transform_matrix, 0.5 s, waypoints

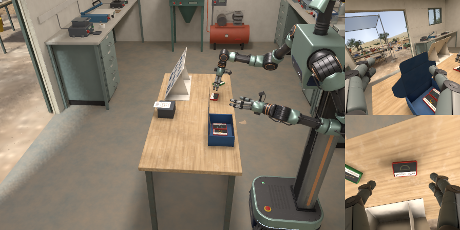R 526 -459 915, 15 -3 -99, 18 98 0, 116, tips 0 -67 145, 12 66 147, -12 66 147. L 434 146 1145, 88 -47 0, -45 -85 -28, 115, tips 0 67 145, 12 -66 146, -12 -66 146. Base. Camera 587 1487 1955, 12 -82 -56, -99 -12 -4
right matrix: -0.972 0.180 0.153 0.526 0.177 0.984 -0.031 -0.459 -0.157 -0.003 -0.988 0.915; gripper: 0.116; thumb: 0.000 -0.067 0.145; index: 0.012 0.066 0.147; middle: -0.012 0.066 0.147
left matrix: -0.130 -0.451 0.883 0.434 -0.252 -0.846 -0.469 0.146 0.959 -0.284 -0.003 1.145; gripper: 0.115; thumb: 0.000 0.067 0.145; index: 0.012 -0.066 0.146; middle: -0.012 -0.066 0.146
base: 0.000 0.000 0.000

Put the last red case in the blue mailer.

right matrix: -0.977 0.151 0.150 0.540 0.149 0.989 -0.026 -0.454 -0.152 -0.003 -0.988 0.832; index: 0.012 0.066 0.146
left matrix: -0.130 -0.451 0.883 0.434 -0.251 -0.847 -0.469 0.146 0.959 -0.283 -0.003 1.145; gripper: 0.116; thumb: 0.000 0.068 0.145; index: 0.012 -0.065 0.147
